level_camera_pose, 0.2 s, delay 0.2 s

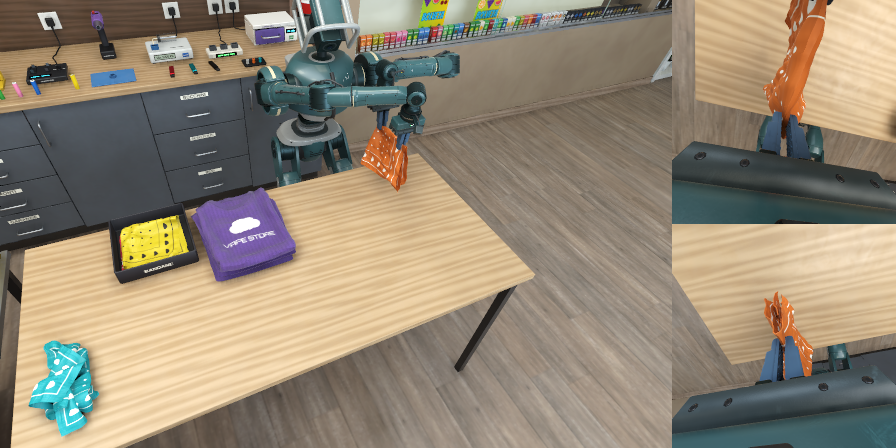R 280 831 1212, -5 99 9, -90 -1 -43, 5. L 222 834 1340, 5 99 -11, -90 0 -43, 9. Base. Camera 1102, 4 72 70, 100 -6 0
R570708553495599509410499457005 L556709585505599489410500457009 B500500500

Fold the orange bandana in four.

R570708553495599509410499457004 L555709585505599490410500457005 B496444501
